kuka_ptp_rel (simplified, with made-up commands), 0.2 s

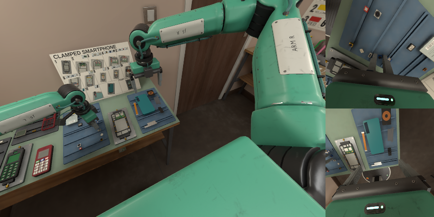R joints 120 36 -118 105 -69 77 -119, 566 -172 197, 0 -1 -100, -1 -100 1, 110. L joints 86 33 -97 98 -95 81 1, 590 126 32, 0 0 -100, 90 44 0, 18. Torso joints 586. Base. Camera 126 -34 555, 60 -29 -75, -44 -90 0

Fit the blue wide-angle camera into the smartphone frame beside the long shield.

L: PTP_REL {A1 -0.51, A2 0.09, A3 -0.26, A4 -0.21, A5 -0.43, A6 -0.49, A7 -1.69}
